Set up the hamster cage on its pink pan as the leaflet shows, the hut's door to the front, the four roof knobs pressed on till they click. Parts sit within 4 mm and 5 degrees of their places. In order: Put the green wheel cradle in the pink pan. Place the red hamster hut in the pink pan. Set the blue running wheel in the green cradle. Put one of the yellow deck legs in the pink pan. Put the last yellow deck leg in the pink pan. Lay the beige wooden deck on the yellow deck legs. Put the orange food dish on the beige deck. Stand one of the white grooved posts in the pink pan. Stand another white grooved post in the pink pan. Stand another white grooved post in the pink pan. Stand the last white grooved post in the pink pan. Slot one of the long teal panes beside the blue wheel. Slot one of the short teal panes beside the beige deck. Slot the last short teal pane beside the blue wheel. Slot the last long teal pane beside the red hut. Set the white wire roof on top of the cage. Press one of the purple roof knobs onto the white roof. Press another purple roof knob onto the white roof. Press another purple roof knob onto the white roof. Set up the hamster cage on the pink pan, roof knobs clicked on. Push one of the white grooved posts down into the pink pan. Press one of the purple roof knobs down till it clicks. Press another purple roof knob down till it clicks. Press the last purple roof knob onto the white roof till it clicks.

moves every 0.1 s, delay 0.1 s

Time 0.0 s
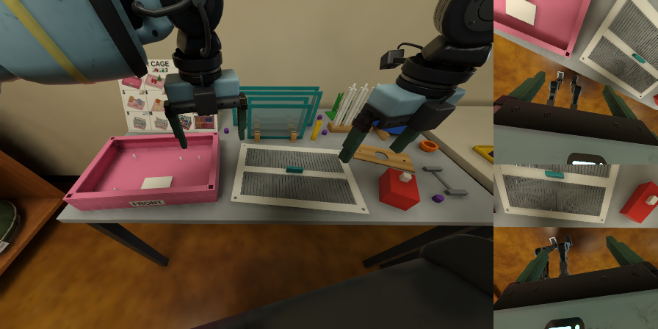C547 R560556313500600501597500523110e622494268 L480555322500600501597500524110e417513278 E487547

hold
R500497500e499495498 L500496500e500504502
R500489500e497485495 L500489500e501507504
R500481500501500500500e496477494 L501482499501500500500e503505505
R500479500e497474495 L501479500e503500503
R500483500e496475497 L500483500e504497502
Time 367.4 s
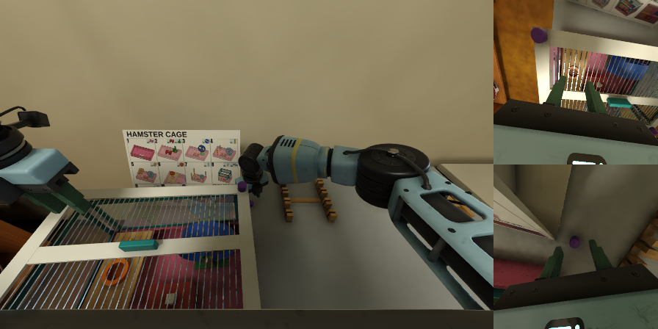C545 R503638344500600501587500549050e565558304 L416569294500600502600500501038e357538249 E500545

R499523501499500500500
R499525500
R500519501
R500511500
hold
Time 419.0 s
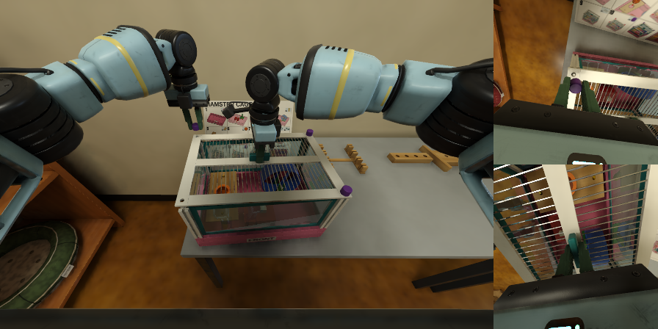C545 R508583343498600499493501600012e574524302 L457574371501600501600499501022e420529302 E500545

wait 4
R500499500
hold
hold
R500499499
R500499498
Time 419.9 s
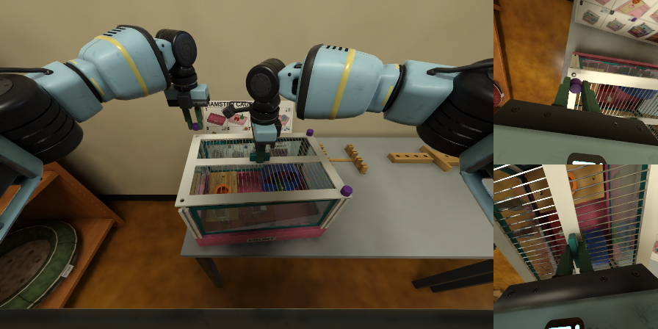C545 R508583342498600499493500600012e574524302 L457573371501600501600499500022e420529302 E500545

R499499498
hold
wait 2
R500498499
R500497499501500501500
R500496500
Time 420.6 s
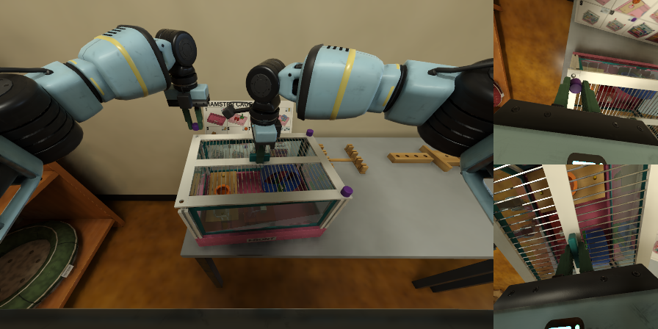C545 R508583342497600499493500600012e575524302 L457574371501600501600499501022e420529302 E500545

hold
hold
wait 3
R501499500
R501501500500500499500
R500502500
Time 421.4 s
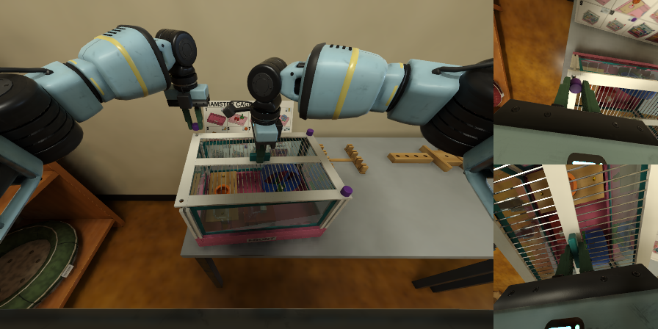C545 R508583342497600500493499600012e575524302 L457573371501600501600499500022e420529302 E500545

R500502500500500499500
R500501500500500499500
R500501499500500499500
R500501499500500499500
R500502500
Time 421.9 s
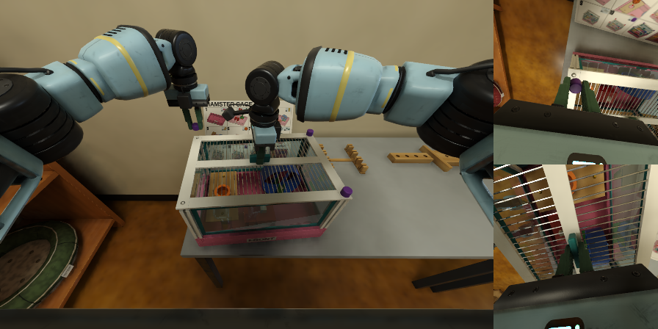C545 R508585342499600500493500600012e574525302 L457574371501600501600499500022e420529302 E500545

R500502500500500499500
R500502500
R500501500
R500501500499500500500
R500502500
hold
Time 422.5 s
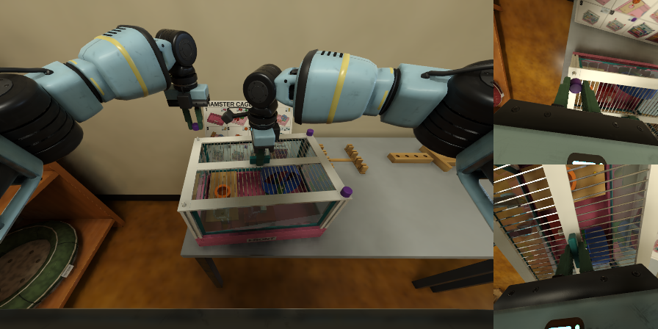C545 R508586342501600501493499600012e573525302 L457574371501600501600499500022e420529302 E500545

hold
L499507501
L499514501
L498517500
L498515501
L499509501
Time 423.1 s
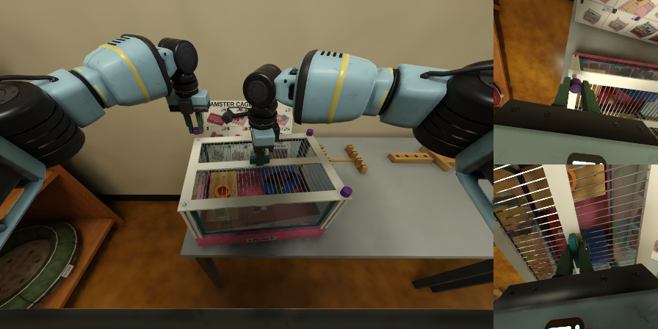C545 R508586342501600501493499600012e573525302 L456579371500600501600500501022e419532302 E500545

hold
hold
hold
L500501500
L500503500
L500505500
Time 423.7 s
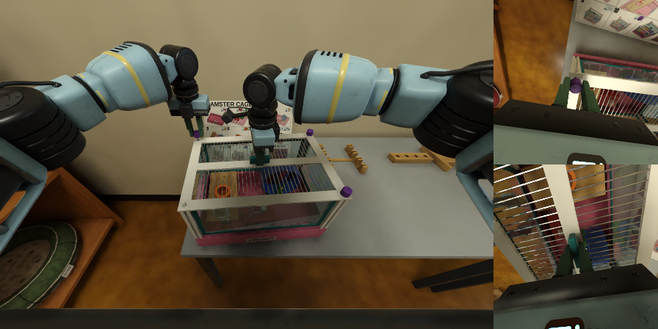C545 R508586342501600501493499600012e573525302 L456581371501600501600499501022e419533303 E500545

L500506500
L500506500
L500506501
L500506501
L500506500
